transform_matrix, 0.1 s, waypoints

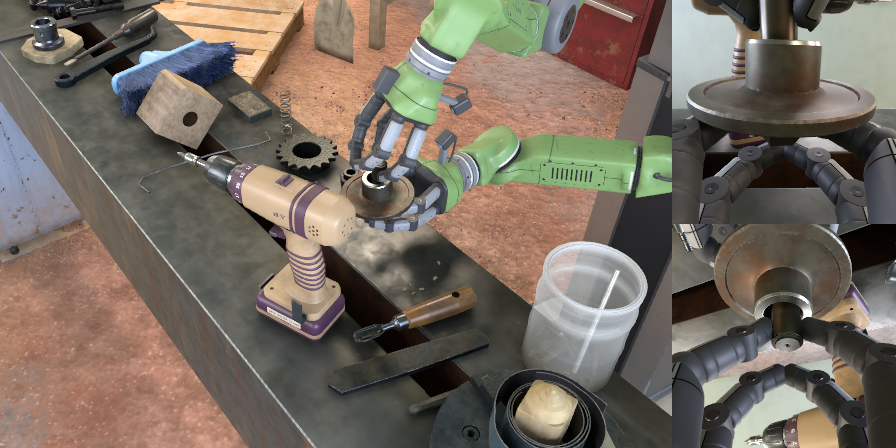R 577 -42 1058, 46 -10 -88, 20 98 -1, 13, tips 19 -12 146, 18 17 146, -18 5 145, -18 -5 145. L 564 -41 972, 99 10 3, 10 -99 -1, 14, tips 18 13 146, 18 -17 146, -18 -5 146, -18 6 146. Camera 994 608 1627, -37 -65 -66, -87 49 0
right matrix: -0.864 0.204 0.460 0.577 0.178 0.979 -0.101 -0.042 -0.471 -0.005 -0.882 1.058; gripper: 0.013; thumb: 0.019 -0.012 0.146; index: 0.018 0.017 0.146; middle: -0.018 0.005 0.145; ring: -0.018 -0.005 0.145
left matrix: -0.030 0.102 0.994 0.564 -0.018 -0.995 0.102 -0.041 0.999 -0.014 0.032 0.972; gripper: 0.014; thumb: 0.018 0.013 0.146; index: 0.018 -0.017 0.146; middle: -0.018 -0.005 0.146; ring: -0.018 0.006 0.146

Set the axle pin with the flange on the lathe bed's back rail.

right matrix: -0.864 0.205 0.460 0.577 0.179 0.979 -0.100 -0.042 -0.471 -0.004 -0.882 1.059; gripper: 0.000; thumb: 0.019 0.011 0.135; index: 0.018 -0.016 0.129; middle: -0.018 -0.024 0.126; ring: -0.018 0.025 0.126
left matrix: -0.024 0.103 0.994 0.563 -0.023 -0.994 0.103 -0.041 0.999 -0.020 0.026 0.973; gripper: 0.019; thumb: 0.018 0.015 0.146; index: 0.018 -0.021 0.146; middle: -0.018 -0.009 0.146; ring: -0.018 0.008 0.146
